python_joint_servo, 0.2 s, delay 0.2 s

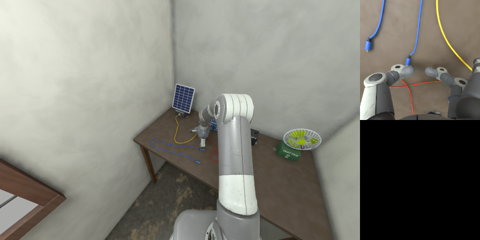R joints 0 41 2 96 -14 47 -12, 657 11 1006, 5 -1 -100, 100 4 5, 23, tips 0 -24 158, 30 125 157, 0 22 160, -30 124 157. Torso joints 893. Base. Camera 25 160 1771, 76 2 -65, 3 -100 0
arm.servo_j([0.001, 0.722, 0.029, 1.668, -0.251, 0.814, -0.206])
arm.gripper.move(0.023)
arm.move_thumb(0.000, -0.024, 0.158)
arm.move_index(0.030, 0.125, 0.157)
arm.move_middle(0.000, 0.022, 0.160)
arm.move_ring(-0.030, 0.124, 0.157)
torso.move(0.893)
base.move(0.000, 0.000, 0.000)

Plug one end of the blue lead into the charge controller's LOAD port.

arm.servo_j([-0.048, 0.738, -0.015, 1.737, -0.192, 0.770, -0.021])
arm.gripper.move(0.022)
arm.move_ring(-0.030, 0.125, 0.157)
